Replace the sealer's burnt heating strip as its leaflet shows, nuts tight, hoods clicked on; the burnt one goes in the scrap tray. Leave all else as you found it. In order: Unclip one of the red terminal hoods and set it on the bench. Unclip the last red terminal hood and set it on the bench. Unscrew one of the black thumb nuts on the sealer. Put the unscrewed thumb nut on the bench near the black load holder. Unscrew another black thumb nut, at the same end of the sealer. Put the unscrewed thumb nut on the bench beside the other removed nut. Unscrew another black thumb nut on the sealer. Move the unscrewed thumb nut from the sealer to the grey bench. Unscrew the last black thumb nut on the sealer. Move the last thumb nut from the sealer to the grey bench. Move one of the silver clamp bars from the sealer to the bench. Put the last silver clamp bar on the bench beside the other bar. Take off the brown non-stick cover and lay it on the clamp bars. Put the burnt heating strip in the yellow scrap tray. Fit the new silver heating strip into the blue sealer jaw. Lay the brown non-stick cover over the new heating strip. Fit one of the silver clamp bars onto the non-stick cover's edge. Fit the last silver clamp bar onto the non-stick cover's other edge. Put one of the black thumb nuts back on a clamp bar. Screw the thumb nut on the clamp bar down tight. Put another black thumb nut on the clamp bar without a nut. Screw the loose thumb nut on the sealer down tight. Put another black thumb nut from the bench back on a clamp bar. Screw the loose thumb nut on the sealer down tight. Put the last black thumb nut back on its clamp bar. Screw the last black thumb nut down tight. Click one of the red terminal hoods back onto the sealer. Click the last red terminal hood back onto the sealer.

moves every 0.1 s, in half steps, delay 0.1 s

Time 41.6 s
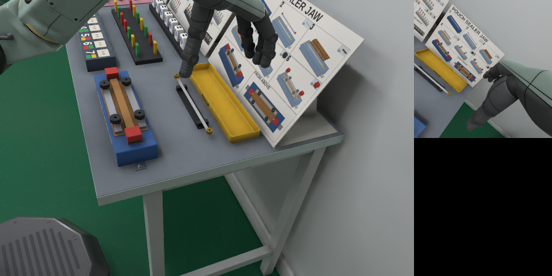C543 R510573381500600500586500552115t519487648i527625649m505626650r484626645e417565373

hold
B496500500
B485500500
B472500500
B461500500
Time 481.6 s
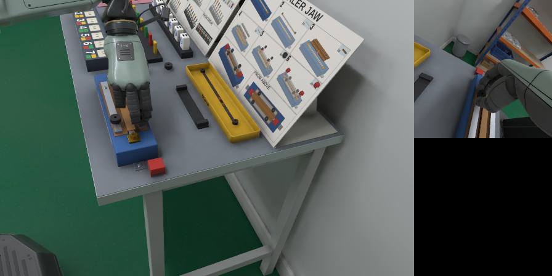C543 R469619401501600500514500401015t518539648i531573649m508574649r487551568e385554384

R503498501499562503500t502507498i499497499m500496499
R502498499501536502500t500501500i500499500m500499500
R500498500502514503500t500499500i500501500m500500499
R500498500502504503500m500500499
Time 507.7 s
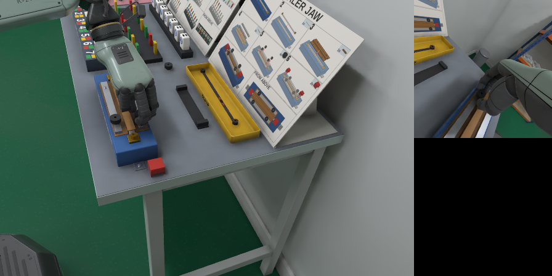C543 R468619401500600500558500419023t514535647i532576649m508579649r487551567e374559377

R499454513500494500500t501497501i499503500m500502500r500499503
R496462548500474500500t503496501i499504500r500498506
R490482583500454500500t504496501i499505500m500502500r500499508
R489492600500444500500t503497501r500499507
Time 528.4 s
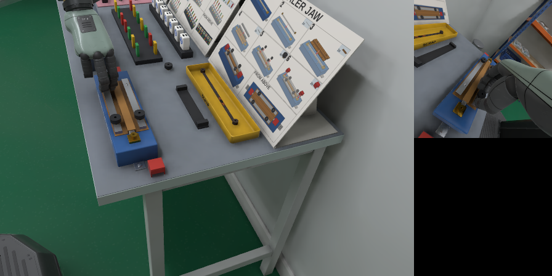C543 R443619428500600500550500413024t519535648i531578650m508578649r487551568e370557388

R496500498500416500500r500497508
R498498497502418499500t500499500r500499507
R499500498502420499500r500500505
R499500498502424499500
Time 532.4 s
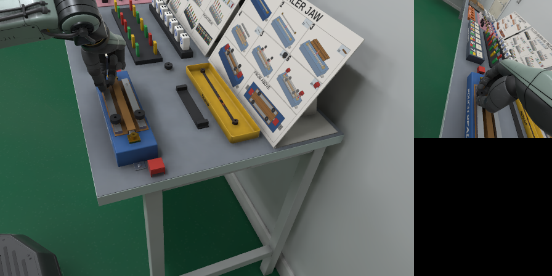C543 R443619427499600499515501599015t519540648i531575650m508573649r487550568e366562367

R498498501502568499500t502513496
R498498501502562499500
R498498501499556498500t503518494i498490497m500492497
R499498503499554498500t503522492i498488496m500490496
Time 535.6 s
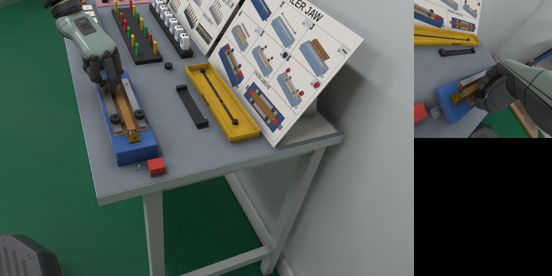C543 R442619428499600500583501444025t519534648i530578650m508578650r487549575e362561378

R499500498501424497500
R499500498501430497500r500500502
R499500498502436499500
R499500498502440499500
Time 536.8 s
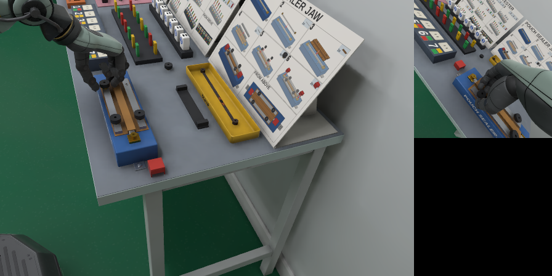C543 R442619428500600500571500571026t519534648i530579650m508578650r487548579e349564361

R502500499500444500500
R502500499501442502500
R502502499499438503500
R502500499498430501500
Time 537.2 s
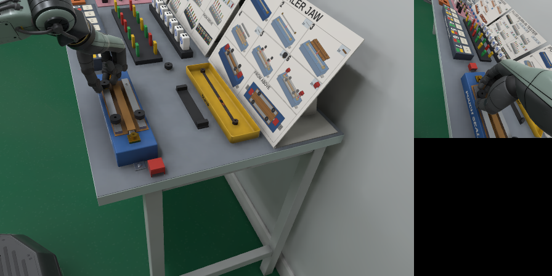C543 R443619427501600500533500594026t519534648i530579650m508578650r487548579e356564364

R502500499498424501500
R502500499499420503500
R503500501499416503500
R503500501498412501500
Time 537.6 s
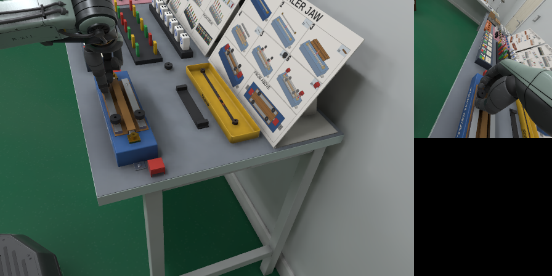C543 R443619427501600501474500597026t519534648i530579650m508578650r487548579e372560369

R501500502498412501500t501502500i500498500m500498500
R500498500497412502500t501505500i500495500m500495500
R500498500497420502500
R501498502498454501500t501500500i500499500m501500500
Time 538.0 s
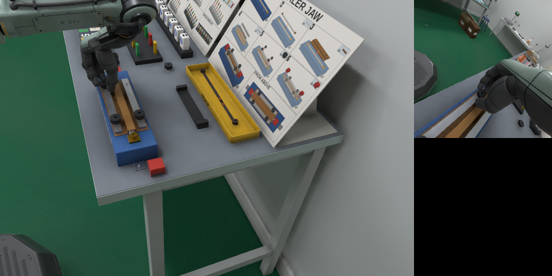C543 R443619427501600501420500559020t520537648i530576650m508576650r487548579e391552378

R500498500498486501500t501507498i500496499m500497498r500500499
Rt501518494i499491497m500492496r500500496
Rt501520493i499490496m499491496
R499498498498508501500t502520493i498490496m499490496r500500496
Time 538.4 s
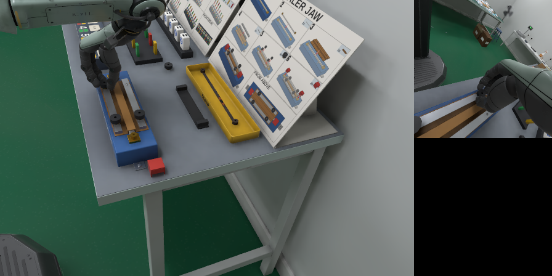C543 R443619428500600501413500548015t520540648i531574650m508574649r487549577e395549382

R499498498498542501500t503522492i498489496m499489495r500500497
R499498498500574500500t503519493i498491497m500491496r500500497
R496496498502586499500t503521492i498489496m500491496r500501497
R496496498501588497500t504524491i498488496m500489496r500501497
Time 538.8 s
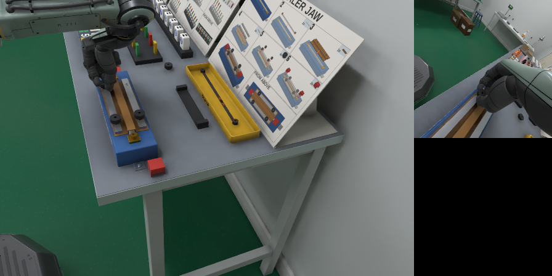C543 R443619427500600500438500578013t519541647i531574649m507573649r487549573e389553377

R497498499500588500500t505527489i498486495m500487494r500501497
R497498499502586499500t505528489r500501497
R497498499501582497500i497484495m500486494
R497496502501576497500t504526490i497485496m500487495r500501498
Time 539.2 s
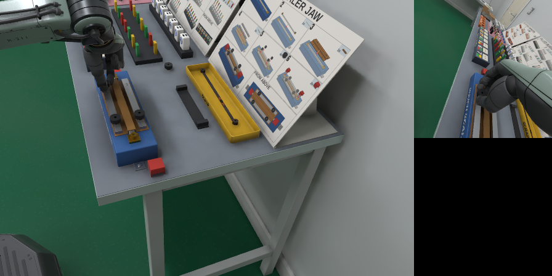C543 R443619427499600500500500600013t519542647i531574649m508573649r487550569e370561368

R497496502501572497500t504524491i497486496m500488495r500502498
R498498501501566497500t504522492i498489496m500490496
R498498501499560498500t504517495i498491497m499492497
R499498503500558500500t504513496i498493497m499494497
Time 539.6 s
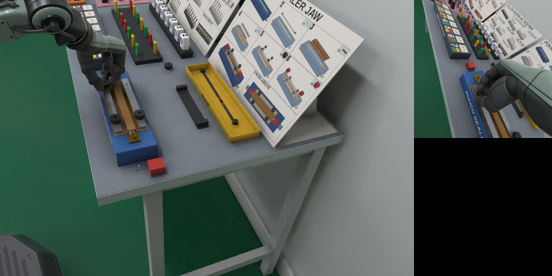C543 R443619427500600500551500586013t519541647i531573650m508573649r487552567e355564363

R499498503501554497500t504510497i498494498m500495498
R499498503501550497500t503509498i499495499m500496499
R499498503499550498500t503510497
R499498503499548498500t503513496i498493498m500494498
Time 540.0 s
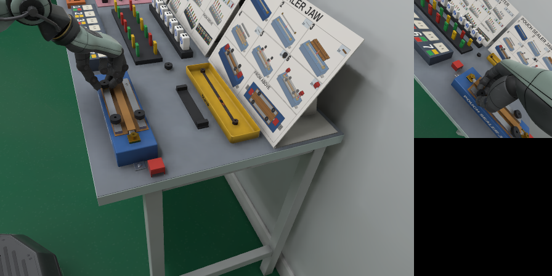C543 R442619427499600501582500558015t520540648i531574650m508573649r487552567e348564361

R499498503499548498500t503512497i498494498m500495498
R501498502499550498500t503510497m500496498
R501498502500552500500t503509498i499495498
R499498503498554501500
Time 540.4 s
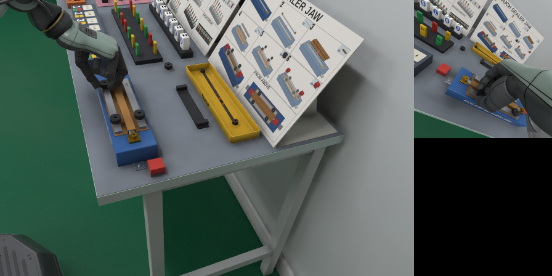C543 R442619427500600501597500523015t520540648i531574650m508573649r487552567e347564360

R502498503497558499500t502508498m500497499
R502498503497564499500t502509497
R502498503498570501500t502510497
R502498503498574501500m500496498
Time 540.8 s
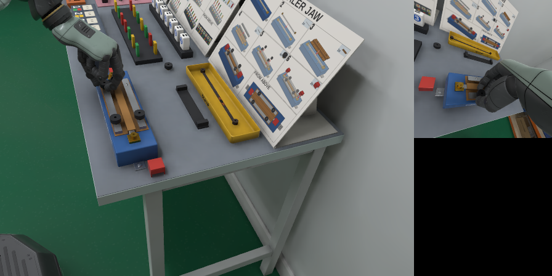C543 R442619428500600501597500476015t520539648i531574650m508573649r487552567e352564366

R502498503498578501500t503512497i499494498m500495498
R504498502498582501500t503513496i499493498
R504498502498580501500t503514496m500494498
R504498502498570501500t502510497i499495498m500496498
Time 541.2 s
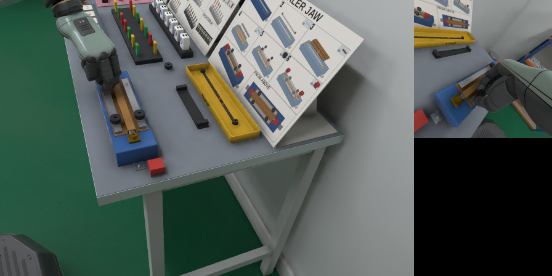C543 R442619428500600501565501424014t519540648i531573649m508573649r487552567e363561380

R503496501498544501500t501503500i500499500m500499500
R503496501498518501500t501500500i500501500m500501500
R503498501498506501500t501499500i500501500
Ri500502500m500501500
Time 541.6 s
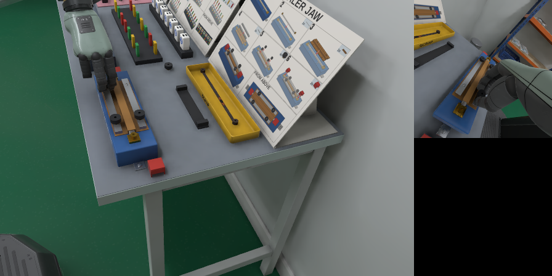C543 R443619428501600501541500409017t519538649i531574650m507574650r487552567e370557388

Rt501499500m500501500
Rt501498500i500503500m500503500
Rt501497500i500502500
R500500500500494500500t500498500m500503499
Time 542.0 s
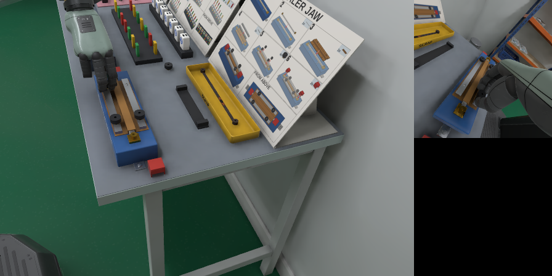C543 R443619428501600500541500409021t520536648i531577650m507576650r487552567e371557389

R497500499500464500500m500501500
R497502499498430501500r500499501
R496500498500418500500r500498505
R496500498502416499500t500499500i500501500r500497508
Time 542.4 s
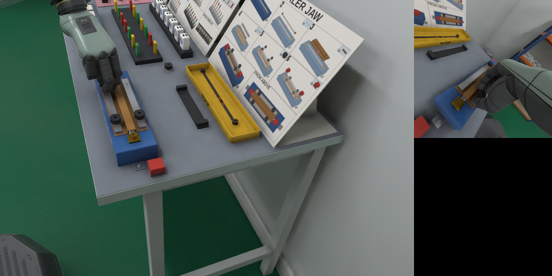C543 R443619428500600500570500429024t520535648i531577650m507578650r487552567e365560383

R499500498502418499500m501501500r500497508
R499500498500424500500r500499507
R499500498502430499500r500500505
R499500498502434499500r500500503
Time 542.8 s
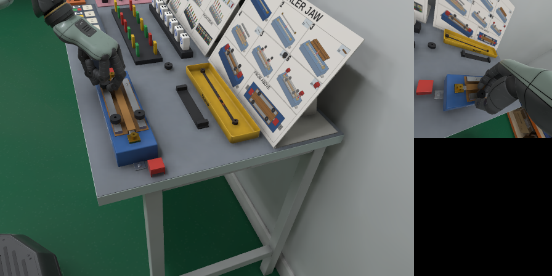C543 R442619428499600499598501481025t520534648i531578650m508579650r487549577e354563368

R499500498502438499500
R501500497502442499500
R501500497502446499500
R501500497502450499500
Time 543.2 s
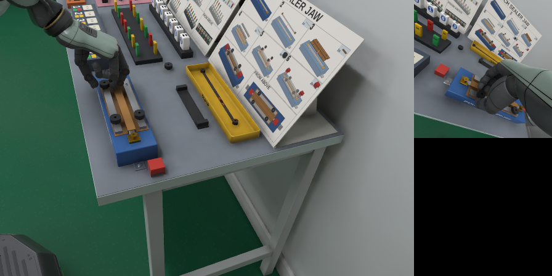C543 R442619428500600499596501528025t520534648i531578650m508579650r487548579e349564361

R502500499502450499500
R500500500502452499500
R500500500502452499500
R502500499501450502500
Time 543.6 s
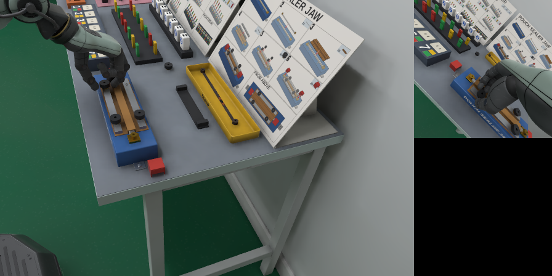C543 R442619428501600500579500562025t520534648i531578650m508579650r487548579e348564360

R502500499501448502500
R502500499500444500500
R502500499500440500500
R502500499498438501500
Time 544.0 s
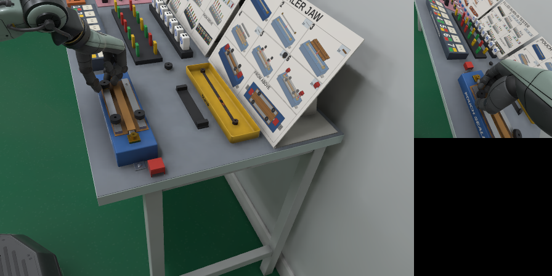C543 R443619427501600500546499589025t520534648i531578650m508579650r487548579e353564363

R502500499498432501500
R502500499499426503500
R502500499499420503500
R503500501498416501500
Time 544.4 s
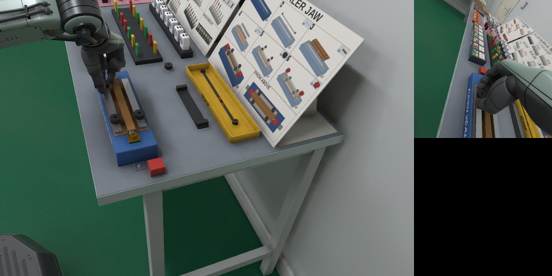C543 R443619427501600500493500600025t520534648i531578650m508579650r487548579e366562367

R503500501498414501500
R500500500497412502500t500501500m500499500
R501498502497412502500t500504500i500496500m500495500
R501498502498416501500
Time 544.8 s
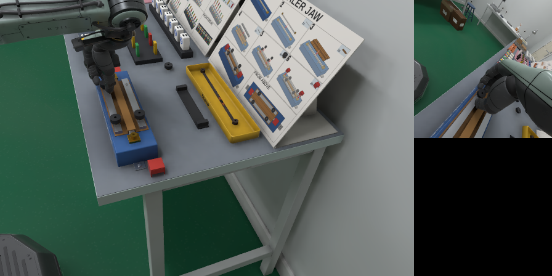C543 R443619427501600501433500574025t520534648i531578650m508579650r487548579e385555375

R500498500498446501500t500504500i500496500m500496500
R499498498497480502500t500505499i499497499m500498499
Rt501515495i498492497m499494497r500500497
Rt502518494i498491497m499492496
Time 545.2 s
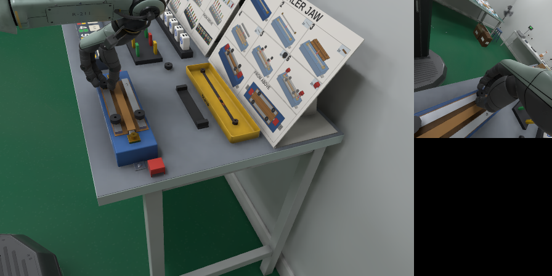C543 R443619428500600500412500548017t519539648i531576650m508574650r487548579e395549382

R500500500500506500500t503519493i498491497m499492496r500500496
R500500500500536500500t504523491i498488496m500489495r500500497
R499498498500568500500t503524491r500500497
R496498498500584500500t502526490i498485495m500488495r500500497
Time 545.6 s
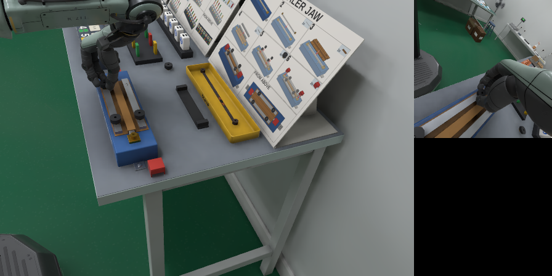C543 R444619427500600500423500564013t520541647i530575649m508573649r487549575e393551380

R497498499500588500500t503527489r500501497
R497500499502588499500t503526489i498486495r500501497
R497500499501586497500t503523491i498488496m499489495r500501497
R496498501499584498500t502521492i498489496m500491496r500501497
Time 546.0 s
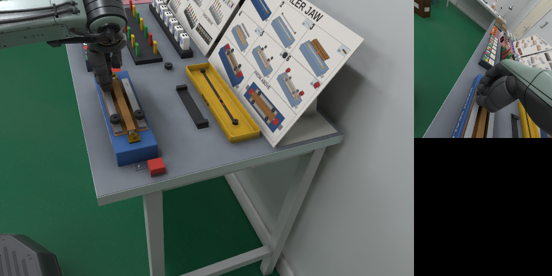C543 R443619427500600500480500598013t520542647i531575649m508573649r487549571e376559370

R497498502502580499500t502519493
R498498501502572499500t502518494i498490497m500492497r500501498
R498498501501568497500i498491498r500502499
R499498503499562498500t502517494i498491497
